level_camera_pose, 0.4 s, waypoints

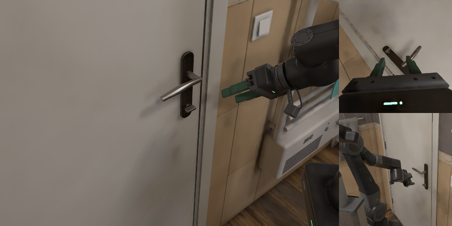R 159 546 715, -76 59 29, -65 -61 -45, 57. Camera 1593, -1 64 76, 100 1 0
R540637429424559529435439455057

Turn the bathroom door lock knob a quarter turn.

R536646432433558546433480429040
